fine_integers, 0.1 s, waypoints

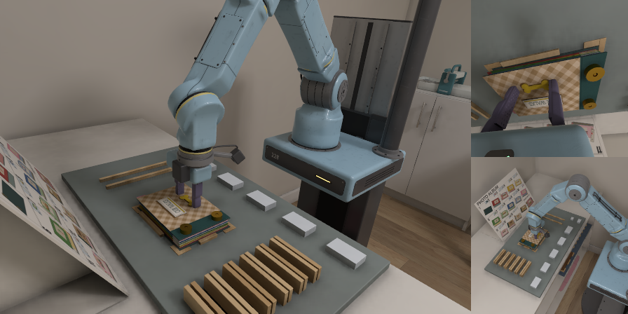R 580 90 53, 0 0 -100, 0 100 0, 51. Base. Camera 902 559 410, -61 -67 -41, -76 65 6
57975,9013,5310,36,-31398,62,5114,0,0,0

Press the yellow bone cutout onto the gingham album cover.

57976,9014,5810,119,-31460,-8,5114,4,33,0
